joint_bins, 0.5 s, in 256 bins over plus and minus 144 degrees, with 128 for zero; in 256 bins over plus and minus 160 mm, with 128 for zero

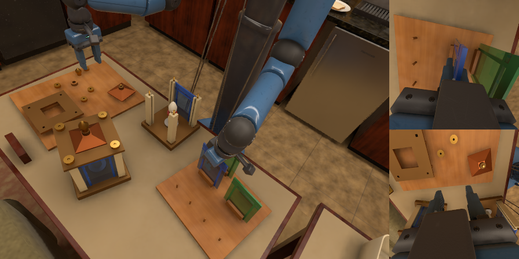R joints 11 12 94 0 -106 80, 499 -293 222, 0 0 -100, -100 1 0, 45. L joints 9 5 81 11 -90 -109, 451 232 103, -3 -20 -98, -99 17 0, 7. Torso joints 836. Base. Camera 847 386 765, -55 -33 -77, -64 75 13

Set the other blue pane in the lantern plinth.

128 128 128 128 128 128 123 125 125 144 130 118 134 1 128 128 128 128
